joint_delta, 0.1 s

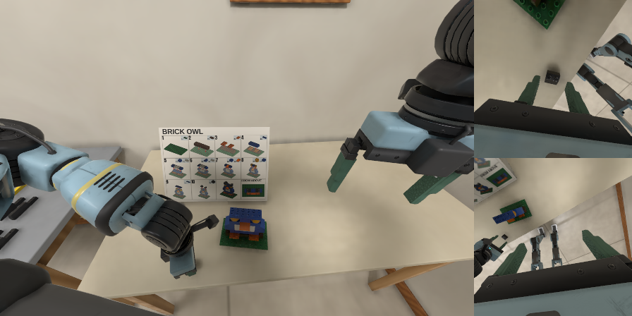R joints 123 39 -63 116 -70 115 -97, 397 -170 359, 0 0 -100, 0 -100 0, 110. L joints 122 42 -123 138 70 -67 38, 317 174 60, 1 -1 -100, -87 -50 0, 50. Torso joints 411. Base. Camera 194 17 566, 74 14 -65, 19 -98 0

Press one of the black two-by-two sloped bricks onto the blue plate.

L493507492500486502497500 B500500500
